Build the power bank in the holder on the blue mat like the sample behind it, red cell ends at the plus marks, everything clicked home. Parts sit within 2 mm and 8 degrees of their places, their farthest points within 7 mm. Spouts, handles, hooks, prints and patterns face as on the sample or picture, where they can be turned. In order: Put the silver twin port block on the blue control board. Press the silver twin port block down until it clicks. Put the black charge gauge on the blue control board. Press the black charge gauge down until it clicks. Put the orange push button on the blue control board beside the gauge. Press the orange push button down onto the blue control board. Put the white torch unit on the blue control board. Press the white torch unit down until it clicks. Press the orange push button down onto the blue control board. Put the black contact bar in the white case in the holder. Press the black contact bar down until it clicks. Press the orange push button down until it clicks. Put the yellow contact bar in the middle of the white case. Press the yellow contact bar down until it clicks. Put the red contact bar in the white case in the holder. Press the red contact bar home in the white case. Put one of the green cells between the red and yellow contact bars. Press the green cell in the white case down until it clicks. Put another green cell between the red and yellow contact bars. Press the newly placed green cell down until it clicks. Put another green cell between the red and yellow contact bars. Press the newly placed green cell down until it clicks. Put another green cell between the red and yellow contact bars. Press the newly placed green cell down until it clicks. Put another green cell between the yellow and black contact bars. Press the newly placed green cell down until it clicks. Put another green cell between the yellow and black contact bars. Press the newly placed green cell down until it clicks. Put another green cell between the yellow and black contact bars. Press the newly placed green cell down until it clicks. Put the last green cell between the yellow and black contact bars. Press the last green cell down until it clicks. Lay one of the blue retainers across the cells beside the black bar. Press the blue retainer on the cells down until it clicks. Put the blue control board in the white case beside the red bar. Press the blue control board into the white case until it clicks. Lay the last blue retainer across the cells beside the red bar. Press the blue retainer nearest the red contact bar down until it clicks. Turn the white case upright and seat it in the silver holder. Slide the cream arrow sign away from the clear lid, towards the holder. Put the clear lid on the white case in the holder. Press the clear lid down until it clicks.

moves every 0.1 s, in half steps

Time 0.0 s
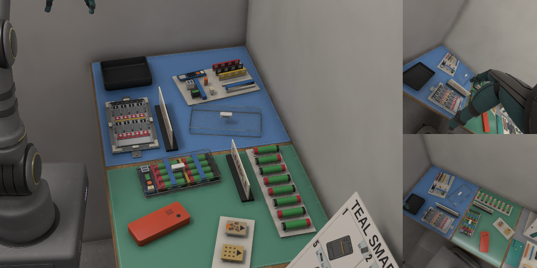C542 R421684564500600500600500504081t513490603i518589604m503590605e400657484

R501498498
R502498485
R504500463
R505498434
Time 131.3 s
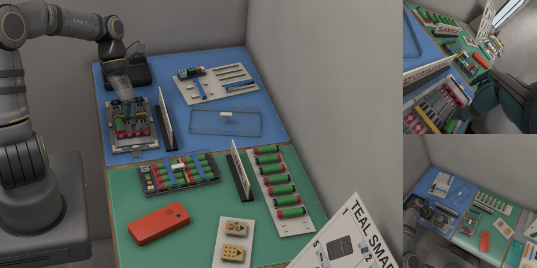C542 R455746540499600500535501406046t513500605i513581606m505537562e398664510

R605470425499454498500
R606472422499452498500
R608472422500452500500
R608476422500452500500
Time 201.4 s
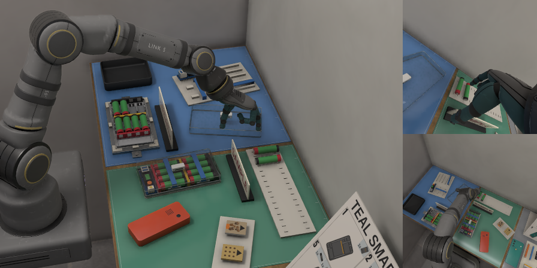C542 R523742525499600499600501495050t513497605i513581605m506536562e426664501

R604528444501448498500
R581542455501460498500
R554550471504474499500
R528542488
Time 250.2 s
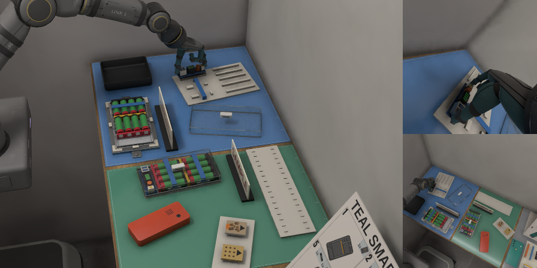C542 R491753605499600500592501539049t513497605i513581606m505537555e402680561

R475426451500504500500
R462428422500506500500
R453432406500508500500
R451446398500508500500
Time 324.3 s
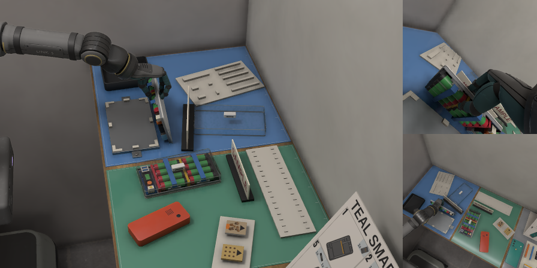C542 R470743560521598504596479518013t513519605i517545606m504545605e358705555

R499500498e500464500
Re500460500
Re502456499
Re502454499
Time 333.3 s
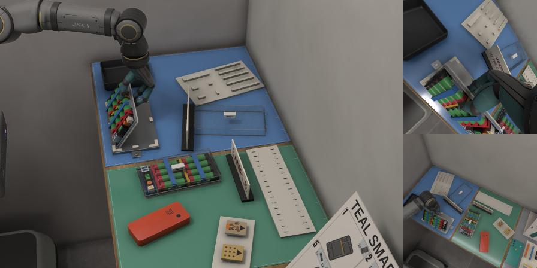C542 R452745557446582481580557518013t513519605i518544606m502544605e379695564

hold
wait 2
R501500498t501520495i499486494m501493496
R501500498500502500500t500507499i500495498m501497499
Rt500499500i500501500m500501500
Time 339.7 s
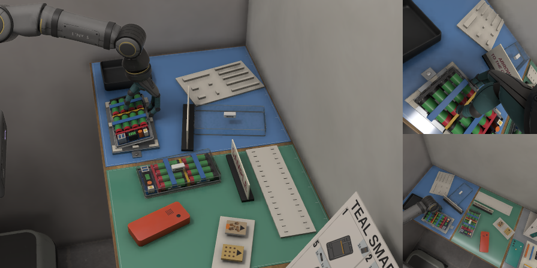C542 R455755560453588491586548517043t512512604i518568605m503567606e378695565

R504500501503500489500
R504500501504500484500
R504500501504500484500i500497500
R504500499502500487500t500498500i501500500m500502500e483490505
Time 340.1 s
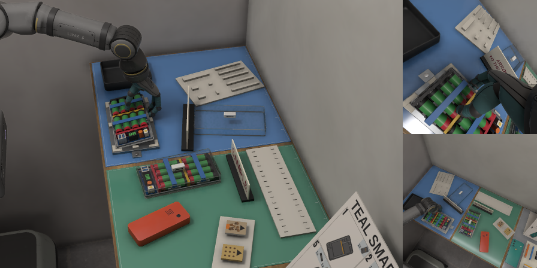C542 R456756560460591492589541518043t512512604i517567605m503567606e375692565

R504500499502500487500
R504500499501500489500
R504500499502500491500
Ri500499499
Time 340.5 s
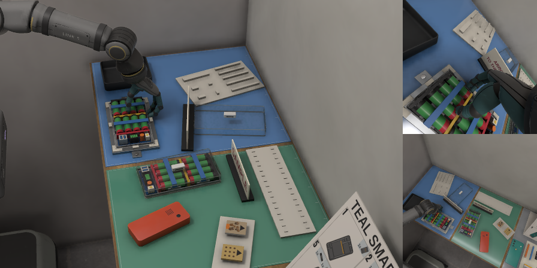C542 R457756560466594493592534519046t512510604i518568605m503569606e373691565

R504500499501500496500
R504500501501500498500i500501500
hold
R504498499
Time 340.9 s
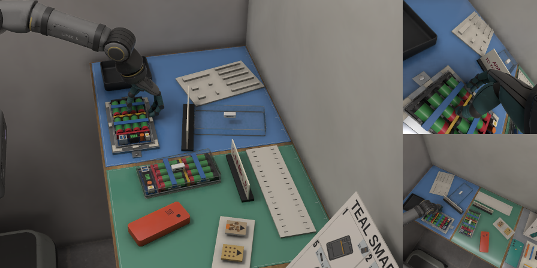C542 R458756561468595494593532519046t512510604i518568605m503569606e373691565

R504498499
R504498501
hold
R502498499
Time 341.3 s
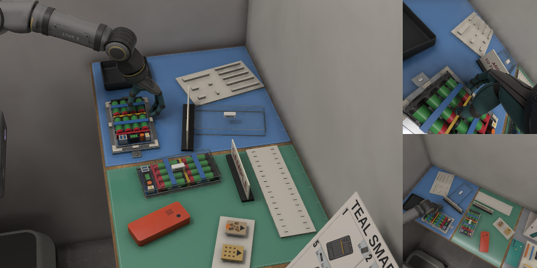C542 R459756561468595494593532519046t512510604i518569605m503569606e373691565

hold
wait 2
R502490499
R504478499t500503500i500497500m500497500
R506462498502502493500t500505500i500495500m500495500
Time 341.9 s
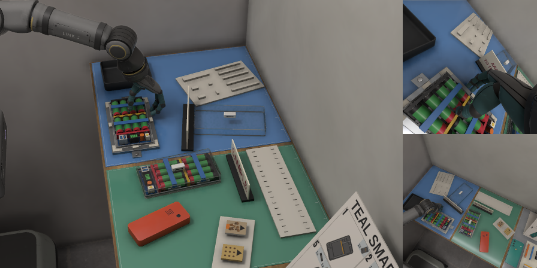C542 R459754561468595494593533519045t512511605i518568605m503569606e373691565

R510448497504504484500i500495500m500495500
R515430495505508474500i499498500m500498500
R529420491505510469500t501513498i499492499m500496499
R555438481503512470500t500502500i500498500m500498500
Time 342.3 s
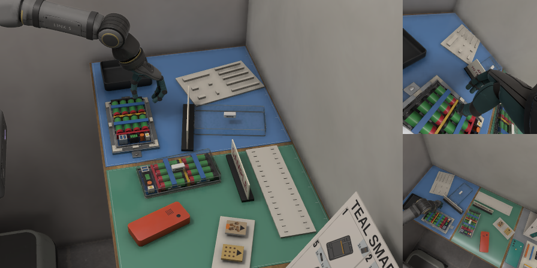C542 R462743560481598497597519516033t513517604i517562605m503564605e369687563

R583468469503514474500t501509498i500493499m500495499
R599494462503516480500t500495500i500503500m500501500
R601504461501514483500m500501500
R588508467502512485500t499494501i500504501
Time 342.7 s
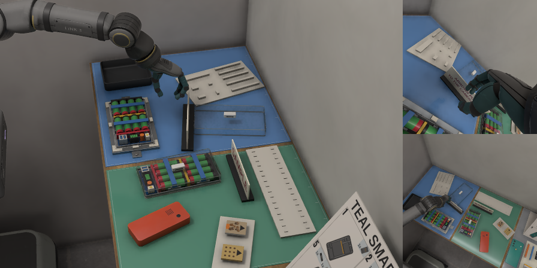C542 R479739554495600500600505507030t513519604i517561605m503562605e378693561

R569508473500508487500
R541504484
R519500492501502496500
hold
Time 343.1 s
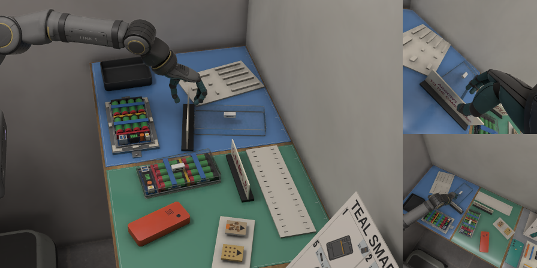C542 R488740551500600500600500503034t512516604i517563606m503562605e385699559

hold
hold
R504518501500506500500t500505500i500494500m500495500
R506536500501510502500
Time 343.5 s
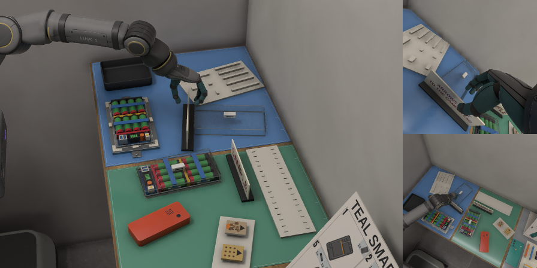C542 R489741551501600500600499501029t512518604i517559606m503560605e385699559

R506550500t500505500e508518519
R502546499t500504500i500497499m500499500e505512515
R502530499t501510498i500493498m500497499
Rt500501500i500499500m500499500
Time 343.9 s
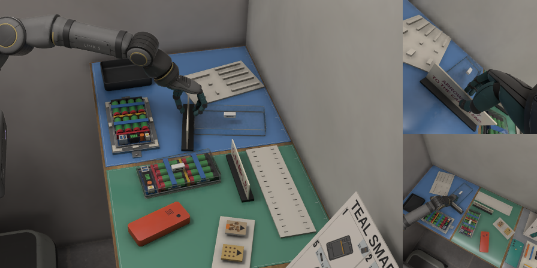C542 R489749551500600500600500498017t513526604i517553604m503556605e386701561

Ri500502501
hold
hold
Rt500504500i500494500m500496500
Ri500494500
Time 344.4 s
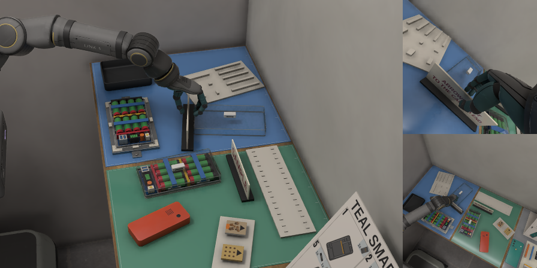C542 R489749551500600500600500498019t513523604i517555606m503556605e386701561

Rt500504500i500494499m500495500
Rt500504500i500494499m500495500
Rt500504500i500495500m500495500
Rt500504500i500496500m500495500
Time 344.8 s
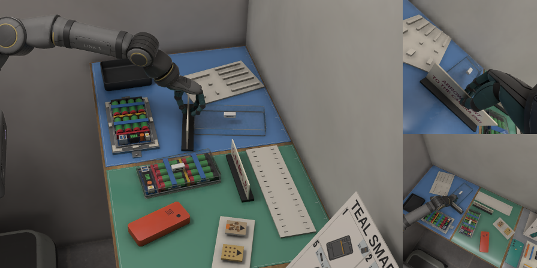C542 R489749551500600500600500498007t513529604i518547605m503549605e386701561

Rt500504500i500495500m500495500
Rt500504500m500495500
Rt500501500i500498500m500499500
Rt500504498i500498498m500500499
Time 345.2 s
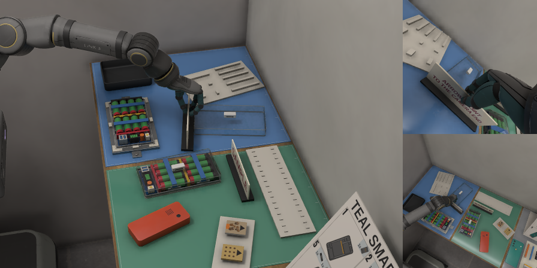C542 R489749551500600500600500498001t513531605i518544606m503544605e386701561

Rt501509497i500495498m500499499
Rt501511496i499494497m500498498
hold
Ri499493497m501497499
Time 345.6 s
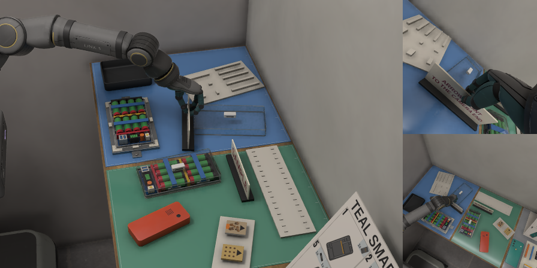C542 R489749551500600500600500498000t513533604i517544605m503545604e386701561

hold
hold
R496496499
R491494498
R478494502500492500500
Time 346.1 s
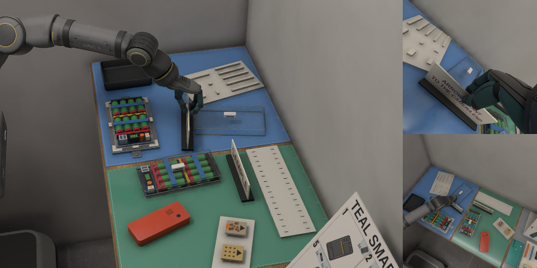C542 R489748551500600500600500498000t513533604i517544605m504545605e385701562

R464498505498484501500
R450498509498478501500
R444498508500474500500
R450500507500476500500
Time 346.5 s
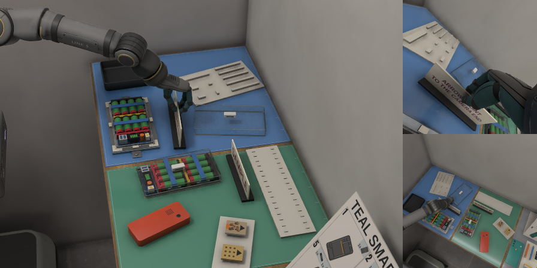C542 R481748553500600500599500510000t513533604i517544605m504545605e379693561

R458504506500480500500
R476504505
hold
hold
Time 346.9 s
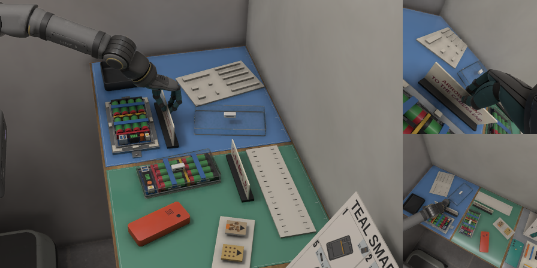C542 R475749554500600500598500519000t513533604i517544605m504545605e374689560

hold
Rt501507498i500495498
Rt500502499i500498499m500499499
Rt500499500i500501500m500501500
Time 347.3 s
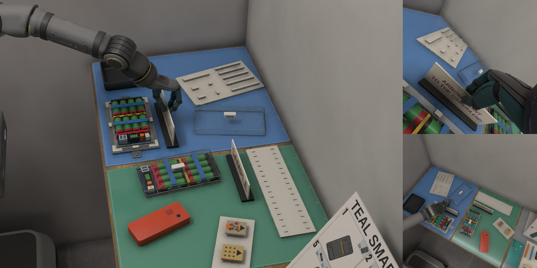C542 R475749554500600500598500519000t513532604i518544605m504545605e374689560

Rt500499500i500501500m500502500
Rt500499500i500502500m500502500
Rt500498500i500503500m500503500
Rt500494500i500507500m500507500
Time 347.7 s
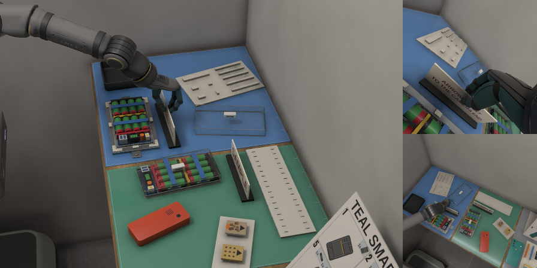C542 R475749554500600500598500519004t512530604i517546605m504547605e374689560

Rt500490500i500512500m500511500
hold
hold
hold
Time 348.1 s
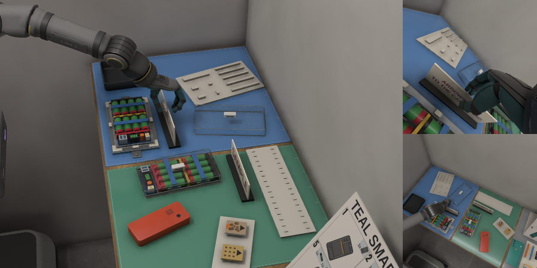C542 R475749554500600500598500519024t512521604i518558605m504558605e374689560

Rm499501500
hold
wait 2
R499470498
R491444498
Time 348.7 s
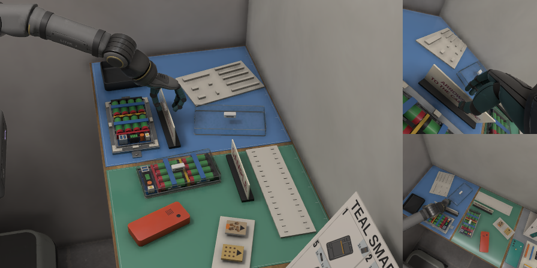C542 R475746553500600500598500519025t512520604i518558605m503559605e374689559

R453444497
R413466497500498500500
R396488494
R408500494
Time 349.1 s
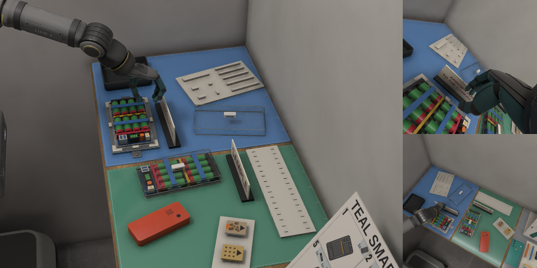C542 R461740553501600500598499520026t512520604i518558605m503559605e361681556

R443506496
hold
hold
hold
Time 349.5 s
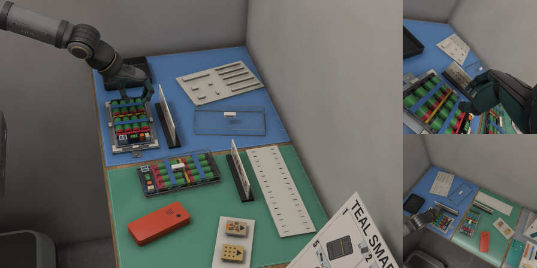C542 R456741553500600500598500520026t512520604i518558605m503559605e354678552

hold
R500486500
R500472500
R500462500
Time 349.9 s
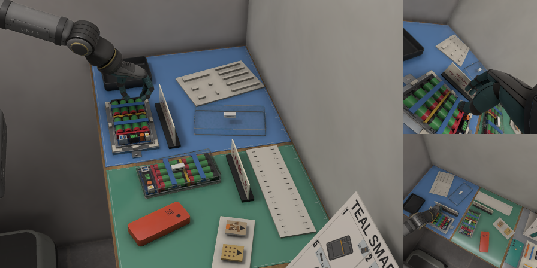C542 R456738553500600500598500520026t512520604i518558605m503559605e354678552

R502464499
R502476499
hold
hold
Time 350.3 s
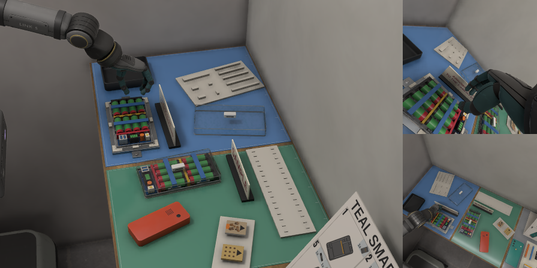C542 R456734553500600500598500520026t512520604i518558605m503559605e353678551

hold
B501499500
B508494500
B520486500
B532477500
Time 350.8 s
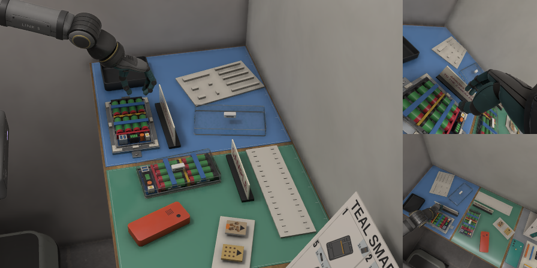C542 R459734551500600499598500520026t512520604i518558605m503559605e357678549

B539472500
B539472500
B531477500
B518486500
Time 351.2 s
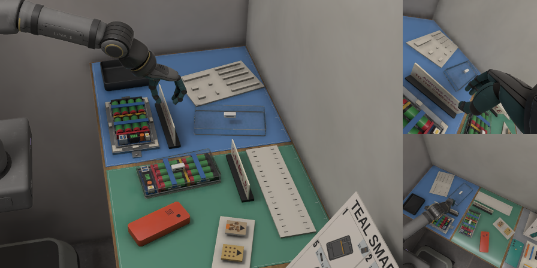C542 R478734543500600500598500520026t512520604i518558605m503559605e374678541

hold
hold
R496498501
hold
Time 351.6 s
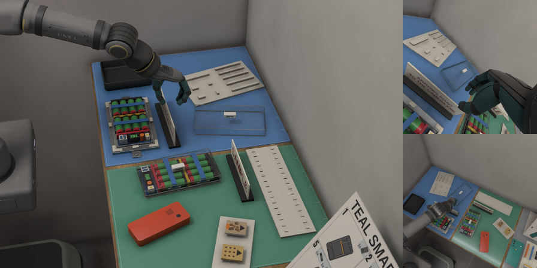C542 R478734542500600500598500520026t512520604i518558605m503559605e376678540

hold
hold
hold
R502490499e500490500
R502474499e500474500
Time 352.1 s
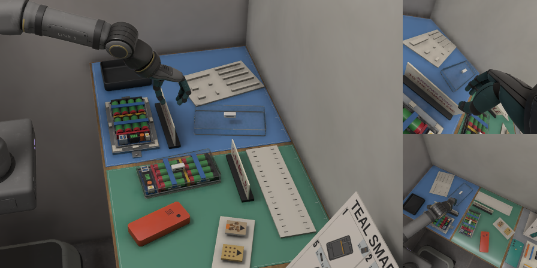C542 R478733542500600500598500520026t512520604i518558605m503559605e376677540

R500456500e500458500
R499442498e498450499
R499438498e498450499
R502444499e500452500
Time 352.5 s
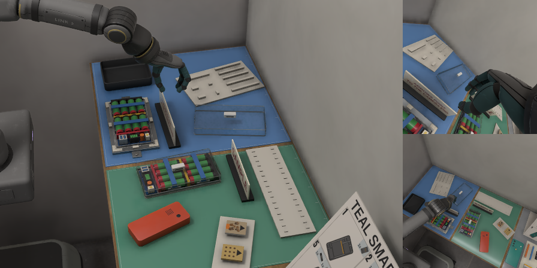C542 R478723542500600500598500520026t512520604i518558605m503559605e376669540

R502452499e500452500
R502456499e500452500
R499464498e501452502
R500480500e501468502
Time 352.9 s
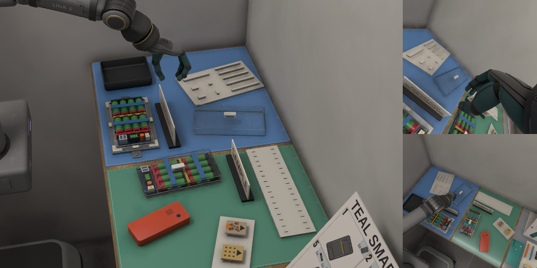C542 R478715542500600500598500520026t512520604i518558605m503559605e376660540

hold
hold
hold
hold
hold
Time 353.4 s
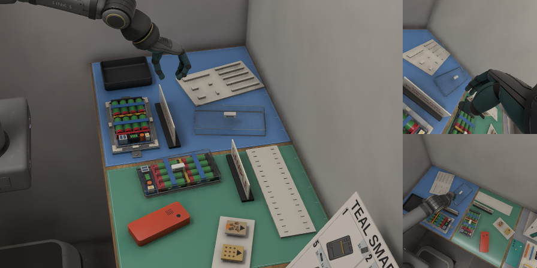C542 R478715542500600500598500520026t512520604i518558605m503559605e376658540

R514510504496486499500t500501500
R530524510489470497500t501505500i500497500m500499500
R547540517481452493500t500501500i501500500m501500500
R556550521478440490500t500504500i500497500m500498500
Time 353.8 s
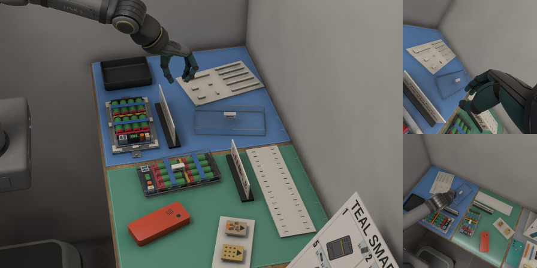C542 R483718544502600493594500535022t513523604i518557605m503558605e381660543

R561556523480432487500t500499500i500500501
R563558523479430485500t500502500i500498500m500499500
R563556523482432480500t500498500i500501500
R561556522483432478500
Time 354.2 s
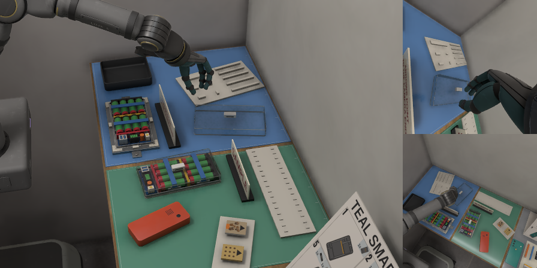C542 R495729548516597484570500571020t513524604i518556605m503557605e395667544

R561556522485432477500i500501500
R560556520487430477500
R560556520491430476500
R560556518494434475500
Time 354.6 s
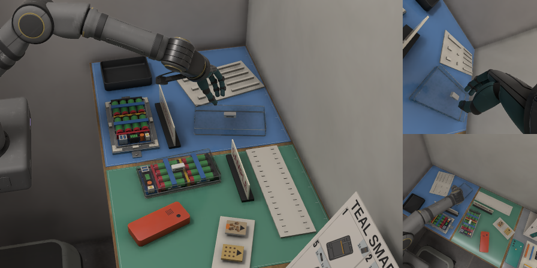C542 R508740553539591489528500596022t513522604i518557605m504557605e408677540

R550554514497444476500e558574478
R536550510499458482500
R519536507499476490500
R509522502
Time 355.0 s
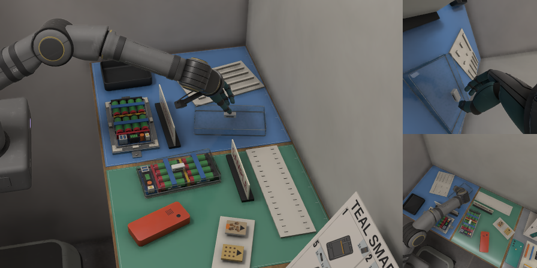C542 R515749555549587498504499600022t513522604i518557605m504557605e417689537

R502510499499498498500
hold
hold
hold
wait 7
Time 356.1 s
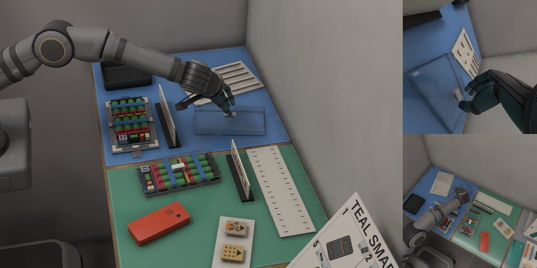C542 R515750555550587498504500600022t513522604i518557605m504557605e417690536

R500508500
R501516502500498500500
R501522502
R500520500t500502500i500497500m500498500
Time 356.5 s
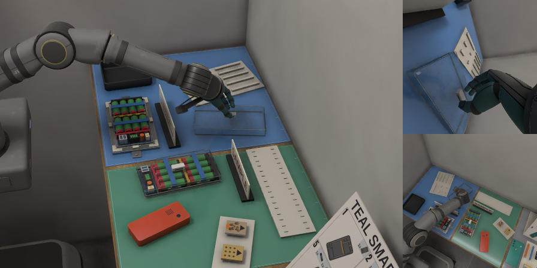C542 R515752555550587499503500600022t513522604i518557605m504557605e418691536

R500516500t500504500i500495500m500496500
R500510500t500504500i500495500m500496500
Rt500504500i500495500m500496500
R499502498t500503500i500497500m500496500
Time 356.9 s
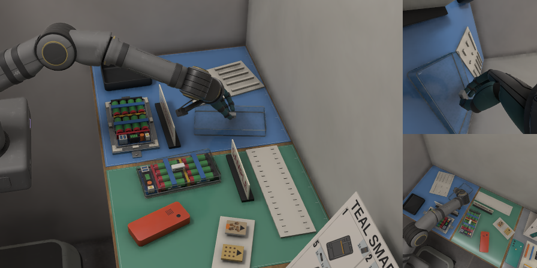C542 R515754555550587499503500600013t513526604i518551606m504552605e418692536

Rt500499500i500499500m500501500
Rt500504499i500497499m500500499
Rt501506498i500496498
Ri500496499m500498500
R500500500i500496499
